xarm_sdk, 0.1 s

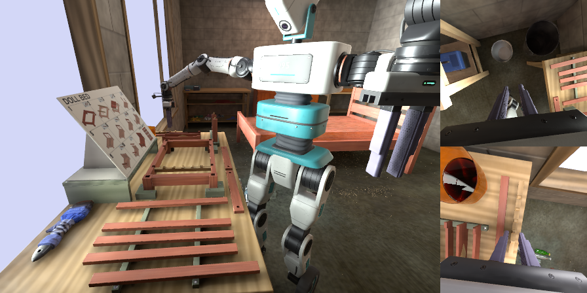R 168 -793 61, 0 0 -100, -65 -76 0, 28. L 420 382 256, 0 0 -100, 71 -71 0, 28. Base. Camera 869 407 425, -66 -66 -36, -71 70 1
right.set_servo_cartesian([167.8, -793.5, 60.5, -180.0, 0.2, -40.4])
right.set_gripper_position(185)
left.set_servo_cartesian([420.1, 381.8, 255.8, 179.8, 0.2, 45.1])
left.set_gripper_position(185)
base.move(0.0, 0.0, 0.0)

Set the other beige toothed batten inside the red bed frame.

right.set_servo_cartesian([168.3, -794.8, 52.5, -180.0, 0.1, -40.4])
base.move(0.2, -0.1, 0.0)
